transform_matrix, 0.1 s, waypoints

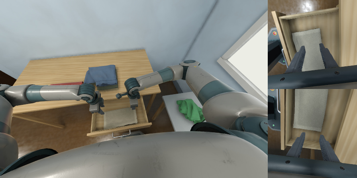R 387 -43 878, 0 0 -100, 100 1 0, 46. L 385 187 877, 0 -1 -100, 100 1 0, 46. Base. Head -9 57. Camera 124 -10 1524, 53 -8 -84, -15 -99 0
right matrix: -0.008 1.000 -0.002 0.387 1.000 0.008 -0.003 -0.043 -0.003 -0.002 -1.000 0.878; gripper: 0.046
left matrix: -0.012 1.000 -0.003 0.385 1.000 0.012 -0.005 0.187 -0.005 -0.003 -1.000 0.877; gripper: 0.046
base: 0.000 0.000 0.000
head: -0.151 1.001

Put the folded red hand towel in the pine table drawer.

right matrix: -0.008 1.000 -0.002 0.387 1.000 0.008 -0.003 -0.045 -0.003 -0.002 -1.000 0.878
left matrix: -0.012 1.000 -0.003 0.385 1.000 0.012 -0.006 0.186 -0.005 -0.003 -1.000 0.877
base: 0.000 0.024 0.000
head: -0.147 0.997
